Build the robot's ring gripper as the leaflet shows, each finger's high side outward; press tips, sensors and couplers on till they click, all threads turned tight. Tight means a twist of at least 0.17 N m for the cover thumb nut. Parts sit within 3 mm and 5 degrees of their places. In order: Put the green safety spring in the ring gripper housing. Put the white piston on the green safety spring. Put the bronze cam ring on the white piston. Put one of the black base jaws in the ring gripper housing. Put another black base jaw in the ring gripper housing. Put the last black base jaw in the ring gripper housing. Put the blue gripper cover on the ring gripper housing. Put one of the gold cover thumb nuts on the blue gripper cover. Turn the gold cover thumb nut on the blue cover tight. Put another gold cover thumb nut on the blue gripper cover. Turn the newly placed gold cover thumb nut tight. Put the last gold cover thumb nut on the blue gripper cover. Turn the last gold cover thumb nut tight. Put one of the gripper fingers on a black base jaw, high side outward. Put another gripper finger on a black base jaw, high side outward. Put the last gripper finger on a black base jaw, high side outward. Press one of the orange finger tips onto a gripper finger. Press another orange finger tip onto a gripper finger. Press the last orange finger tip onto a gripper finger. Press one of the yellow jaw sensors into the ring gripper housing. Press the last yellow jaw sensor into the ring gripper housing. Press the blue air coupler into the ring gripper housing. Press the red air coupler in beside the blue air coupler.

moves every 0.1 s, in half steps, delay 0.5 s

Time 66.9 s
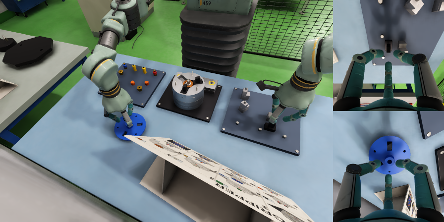C553 R443629342500600500600500509039t500472647i524514647m476514647e453564412 L577624331500600501489499599028t500522647i519489647m481489647e638553365

L500538502
L500524502
hold
hold
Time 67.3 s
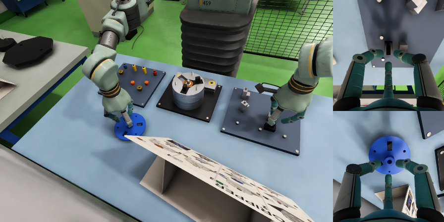C553 R443629342500600500600500509039t500472647i524514647m476514647e453564412 L577630331500600500490500600028t500522647i519489647m481489647e638556365

hold
hold
Lt500495500i496502500m504502500
Lt500494500i495503500m505503500
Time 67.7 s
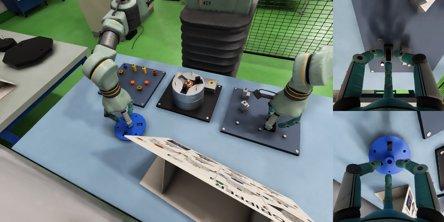C553 R443629342500600500600500509039t500472647i524514647m476514647e453564412 L577634331500600500490500600028t500522647i519489647m481489647e637558364

Lt500494500i495503500m505503500
Lt500495500i495503500m505503500
Lt500497499i496502499m503502499
Lt500494497i492504496m507504496
Lt500491495i489506493m510506494
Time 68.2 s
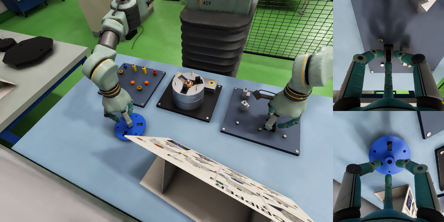C553 R443629342500600500600500509039t500472647i524514647m476514647e453564412 L577634331500600500490500600019t500517647i516491647m485491647e637558365

Li490507494
hold
hold
L498492504
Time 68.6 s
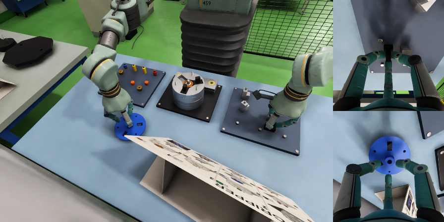C553 R443629342500600500600500509039t500472647i524514647m476514647e453564412 L577634331500600500490500600011t500513646i512492647m489494646e637558364

L496478504500498500500i491508494
L494462506500496500500
L483450515500484500500
L469448523500472500500
L457454532500460500500t500491496i490509494m509505495
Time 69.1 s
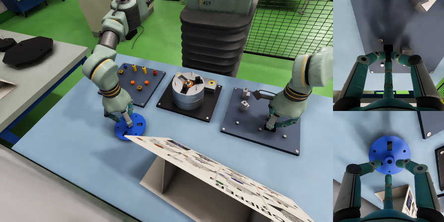C553 R443629342500600500600500509039t500472647i524514647m476514647e453564412 L577634331500600500490500600010t500513646i511493646m490494645e637559365

L449460536500452500500t500490495i488510492m511506494
L447466540500448500500t500489494i487510491m512507493
L445470540500448500500
L445470540500448500500m511506493
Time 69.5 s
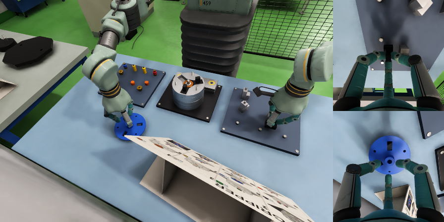C553 R443629342500600500600500509039t500472647i524514647m476514647e453564412 L574628333500600500481500598010t500513646i512493646m490494645e637556364

L445472540500448500500
L443472540500446500500e455506484
L443472540500446500500
L443472540500446500500
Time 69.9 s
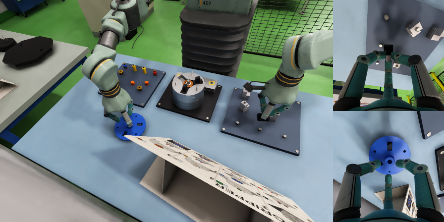C553 R443629342500600500600500509039t500472647i524514647m476514647e453564412 L566623338500600500456500590009t500513646i512493646m491495645e633554363

L445470540500448500500
L445470540500448500500
L445470540500448500500
L446472542500446500500i487511491
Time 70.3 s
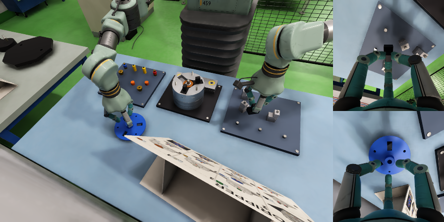C553 R443629342500600500600500509039t500472647i524514647m476514647e453564412 L558619344500600500432500574009t500513646i512493646m491495645e627554361

L444472542500446500500
L445472540500446500500
L445472540500446500500
L445472540500448500500
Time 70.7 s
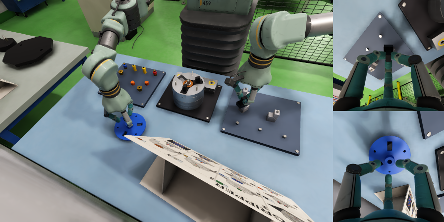C553 R443629342500600500600500509039t500472647i524514647m476514647e453564412 L550616349500600500417500555009t500513646i512493646m491495645e620554359

L443472540500448502500
L445472540500448500500
L445472540500446500500
L445472540500446500500
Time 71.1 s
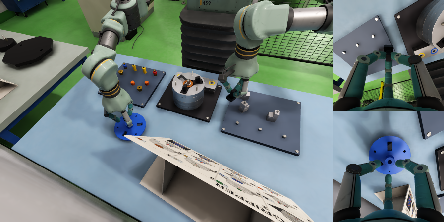C553 R443629342500600500600500509039t500472647i524514647m476514647e453564412 L541611355500600500403500526009t500513646i512494646m491495644e612554357

L445470540500446500500t500488494i487511491m510506494
L445470540500448500500
L445472540498448500500
L445472540498448500500
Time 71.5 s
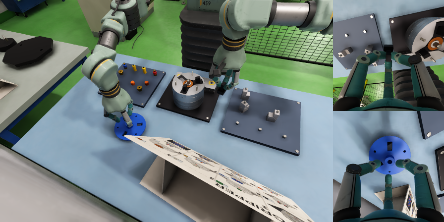C553 R443629342500600500600500509039t500472647i524514647m476514647e453564412 L533608360500600500400500501009t500513646i512494646m491495644e603553356

L445472540498446500500e432504507
L445472540500446502500
L447472540500446502500
L447472540500448502500
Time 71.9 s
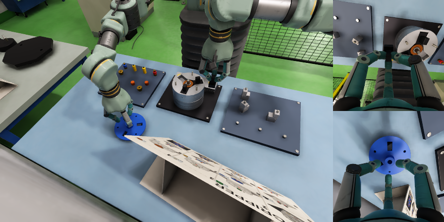C553 R443629342500600500600500509039t500472647i524514647m476514647e453564412 L523604367500600500405500470009t500513646i512494646m491495644e593553356

L447472540500448500500
L447472540500448500500
L445472540500446500500
L445480540500446500500
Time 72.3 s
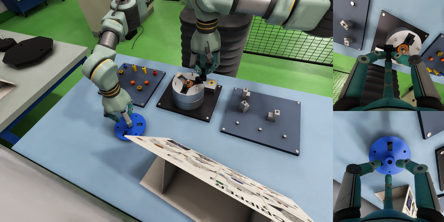C553 R443629342500600500600500509039t500472647i524514647m476514647e453564412 L516600372500600500415500447009t500513646i512494646m491495644e584553357

L447496538500448500500t501488494i487512491m509506495
L457534532500456500500
L467570525500466500500
Re514506493 L481582517e478576505
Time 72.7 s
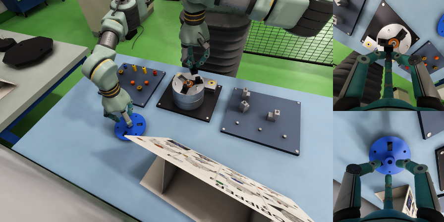C553 R443629342500600500600500509039t500472647i524514647m476514647e453564412 L506596378500600500436500423009t500513646i512494646m491495644e574552359

L492574510
L498548506500496502500
hold
hold
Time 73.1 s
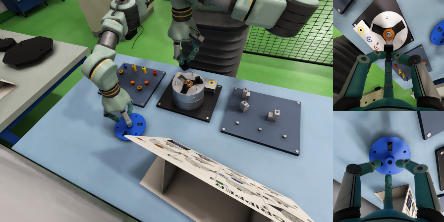C553 R443629342500600500600500509039t500472647i524514647m476514647e453564412 L500600383500600500454500411009t500513646i512494646m491495645e565556362

hold
hold
hold
hold
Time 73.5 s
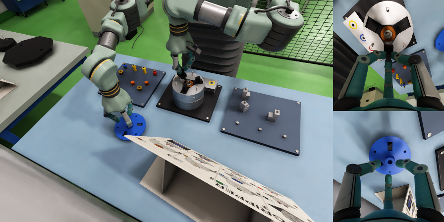C553 R443629342500600500600500509039t500472647i524514647m476514647e453565412 L499610384500600500458500409009t500513646i512494646m491495645e564564362

L504496502
L506496500
Lt501487493m508506494
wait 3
L500498502500498492500
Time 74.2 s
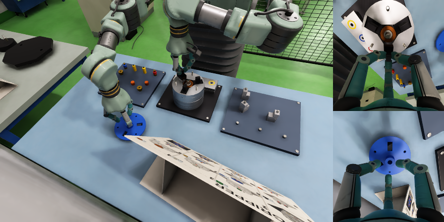C553 R443629342500600500600500509039t500472647i524514647m476514647e453565412 L499610384500600500458500409009t500513646i512494646m491495645e564565362

L496498502501496486500
L494498502501496480500t501487493m507506495
L492498502501496478500
L496500502
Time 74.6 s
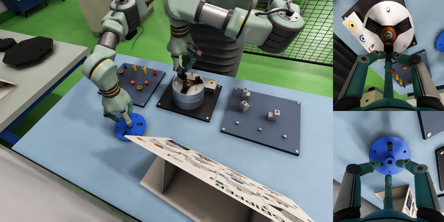C553 R443629342500600500600500509039t500472647i524514647m476514647e453565412 L499610383500600500458500409009t500513646i512494646m491495644e564565362

L498502502500498490500
L502504502
L502504502
hold
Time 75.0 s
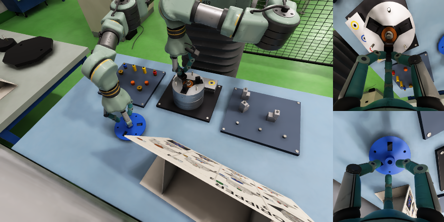C553 R443629342500600500600500509039t500472647i524514647m476514647e453565412 L498610383510599501460505408009t500513646i512494646m491495644e560562364

L500502502
L498500502t501487493i486512490m507505496
hold
L502500502500500506500
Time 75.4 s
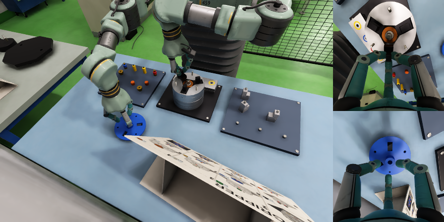C553 R443629342500600500600500509039t500472647i524514647m476514647e453565412 L498611383513599501461506408009t500513646i512494646m491495644e558561365

L508502502500500512500
L512508502501500520500
L514510501501500522500t501488493
L512512502501500518500t501488494
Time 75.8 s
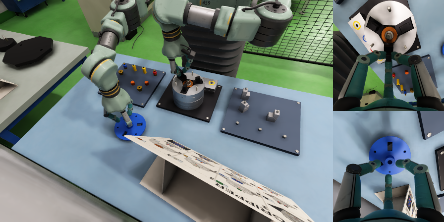C553 R443629342500600500600500509039t500472647i524514647m476514647e453565412 L497612383513599501461506408009t500513646i512494646m491495645e557561365

L508512502501500514500t501487493
L506512502
L504510502
hold
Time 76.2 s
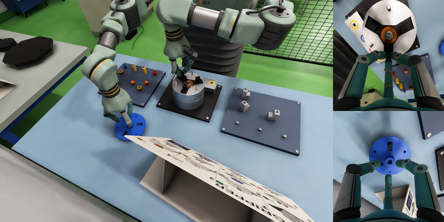C553 R443629342500600500600500509039t500472647i524514647m476514647e453565412 L498613383505600501461503408009t500513646i512494646m491495645e562565363

hold
L502498502
hold
Lt501487493i486513490m506505496
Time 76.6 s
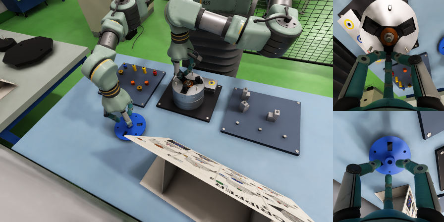C553 R443629342500600500600500509039t500472647i524514647m476514647e453565412 L499616383499600501461501408009t500513646i512494646m491495645e565569362

Lt501487493
R504498506 L502498502t501490495i489510493m505504497
R506508508 Lt500497499i496503498m502501499
R508522510 Lt500501500i501500500m499500500
R508536510 Lt500502500i502499500m498499500
R506542508 Lt500503500i503499500m497498500
R504542506 Lt500504500i504498500m497498500
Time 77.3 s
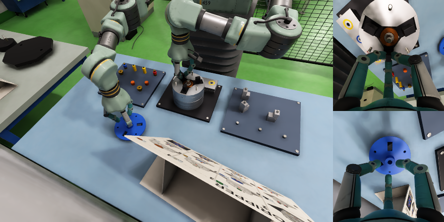C553 R443629342500600500600500509039t500472647i524514647m476514647e453565412 L499616383499600501461501408009t500513646i512494646m490495645e565569362

R504534506 Lt500508500i506496500m493496501
R504522506 Lm493496501
L502494502i504497500m494496501
L502478502
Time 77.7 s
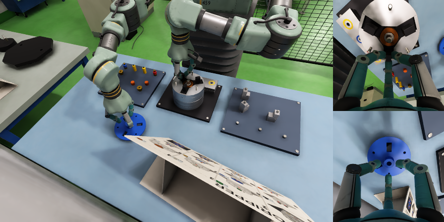C553 R443633342500600500600500509039t500472647i524514647m476514647e453567413 L499616384499600501461501408014t500516646i514492646m488494645e565569362

L506460500500502500500
L528444489498510500500
L555442474498518500500
L590460457498530500500
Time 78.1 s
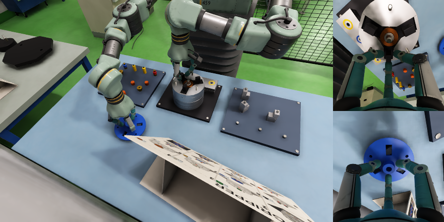C553 R443638342500600500600500509039t500472647i524514647m476514647e454570412 L499616383499600501461501408028t500523646i519489646m482490646e565569362

L616484444500540500500e617486470
L632506437500544500500
L638520435500546500500
L638524435500548500500
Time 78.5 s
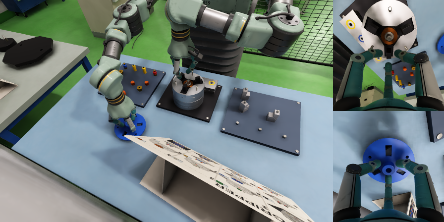C553 R443639342500600500600500509039t500472647i524514647m476514647e454570412 L501610383499600501458500409032t500524646i521488646m480488646e568564361

L638526435500548498500
L638526435500548498500
L638526435498548498500
L638526435498548500500
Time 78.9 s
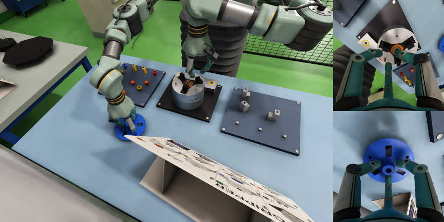C553 R444639342500600500600500509039t500472647i524514647m476514647e454571412 L517608374499600501441500419032t500524646i521488646m480488646e588562356

L636526433498548500500
L636526435500548500500
L636526435500548498500
L632526437498546498500
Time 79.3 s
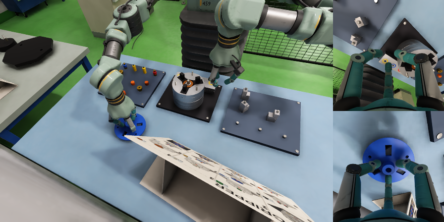C553 R444638342500600500600500509039t500472647i524514647m476514647e454571413 L539612363499600501423500436032t500524646i521488646m480488646e611562356

L624526439498544498500
L604528450498536500500
L581526463500528500500
L549520478500518500500
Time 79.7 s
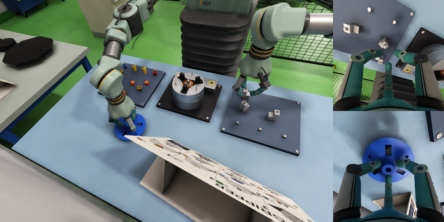C553 R444638342500600500600500509039t500472647i524514647m476514647e454571412 L560617353499600500409499458032t500524646i521488646m480488646e632561362

L526510491
hold
hold
hold
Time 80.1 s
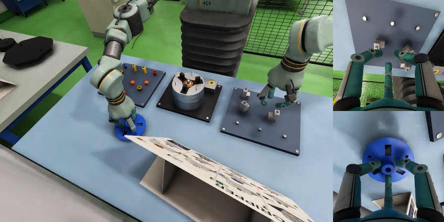C553 R444638342500600500600500509039t500472647i524514647m476514647e454571412 L580622343499600500402499481032t500524646i521488646m480488646e646561369

hold
hold
hold
L496496502
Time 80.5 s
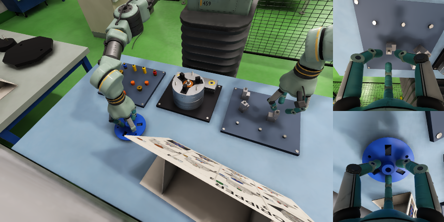C553 R444638342500600500600500509039t500472647i524514647m476514647e454571412 L583624341500600500401500485032t500524646i521488646m480488646e648562370

hold
L494496504
L496496504
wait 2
Rt500501500i499499500m501499500
Rt500505500i495497500m505497500
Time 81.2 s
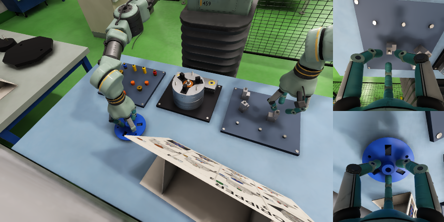C553 R444638342500600500600500509039t500472647i524514647m476514647e454571412 L583624341500600500401500485032t500524646i521488646m480488646e647562370

hold
Rt500505500i495497500m505497500
Rt500501500i498499500m502499500
Rt500508497i489494495m510494495
Rt500514494i482490490m518490490
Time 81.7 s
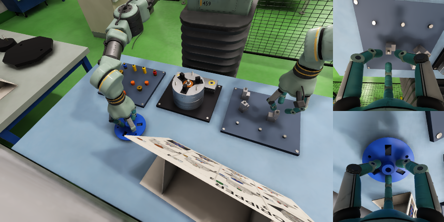C553 R444638342500600500600500509034t500475647i521512647m479512647e454571412 L582624341500600500401500485032t500524646i521488646m480488646e647562370

Rt500512495i484491492m515492492
Rt500512494i484490491m516491491
Rt500512495m515492492
Ri485491492
R500486506
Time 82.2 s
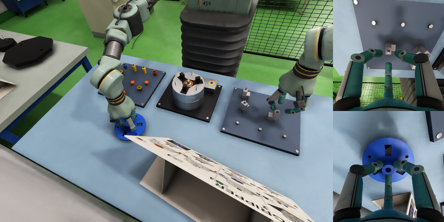C553 R444639342500600500600500509024t500479646i517510646m483509646e454571412 L582624341500600500401500485032t500524646i521488646m480488646e647562370

R500472506
R500450506
R500430508
R508408512i484490491m515491492
R523386517t500514494i482489490m517490491
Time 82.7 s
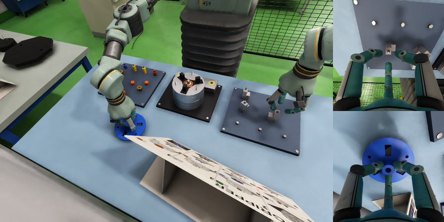C553 R444639342500600500600500509024t500479646i517510646m483510646e454571412 L582624341500600500401500485032t500524646i521488646m480488646e647562370

R545384530t500515493i480488488m519489489
R574394545t500516492i479487487m520489488
R598420558m519489489
R615442568i480488488
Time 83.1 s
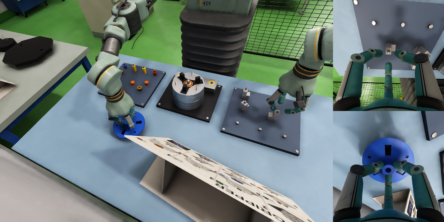C553 R444630342500600500600500509024t500479646i517510646m483510646e451566413 L582624341500600500401500485032t500524646i521488646m480488646e647562370

R625458571
R629466573i479487487m520489488
R629470573
R631472573
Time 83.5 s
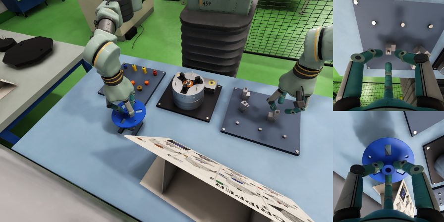C553 R451615346500600500600501509024t500479646i517510646m484509646e444556418 L582624341500600500401500485032t500524646i521488646m480488646e647562370

R631472573
R631472573
R625476569
R619482566
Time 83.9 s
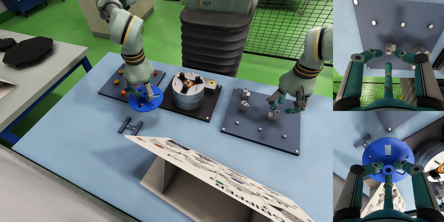C553 R472608357499600499600501509024t500479646i517510646m484510646e441553421 L582624341500600500401500485032t500524646i521488646m480488646e647562370

R594498554
R563516538
R533524523
hold
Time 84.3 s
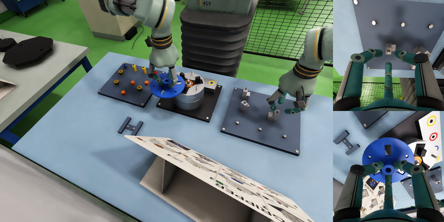C553 R490605367499600500600501509024t500479646i517510646m484510646e444552419 L582624341500600500401500485032t500524646i521488646m480488646e647562370

R504508506500498498500
R500500504
hold
hold
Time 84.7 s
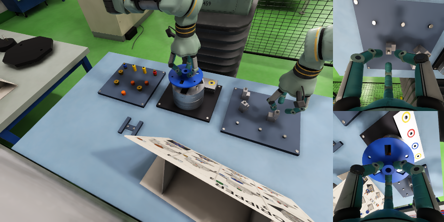C553 R505606375499600500600501509024t500479646i517510646m484510646e448554416 L583624341499600500401500485032t500524646i521488646m480488646e647562370

Rt500517492m519488488
hold
R498494506
hold
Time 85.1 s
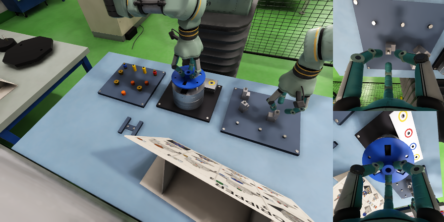C553 R506607375500600500600500510024t500479646i517510646m484510646e448555416 L582624341500600500401500485032t500524646i521488646m480488646e647562370

R498494506
hold
hold
hold
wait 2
